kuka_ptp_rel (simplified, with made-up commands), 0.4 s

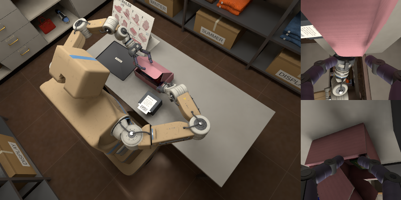R joints 86 44 -92 116 -47 -10 3, 415 -105 92, 27 56 -78, -90 44 1, 22, tips 0 -20 146, 0 19 147. L joints 91 33 -75 101 -56 17 -15, 414 19 224, 2 -76 -65, 100 0 3, 46, tips 0 32 146, 0 -31 146. Torso joints 458. Base. Camera 15 -493 1125, 24 34 -91, 68 -73 -9

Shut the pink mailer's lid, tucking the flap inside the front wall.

R: PTP_REL {A1 0.02, A2 -0.01, A3 0.01, A4 0.11, A5 -0.04, A6 -0.08, A7 0.09}
R: GRIP(35.3)
L: PTP_REL {A1 -1.32, A2 -11.96, A3 -2.41, A4 -8.95, A5 1.04, A6 -3.84, A7 2.92}
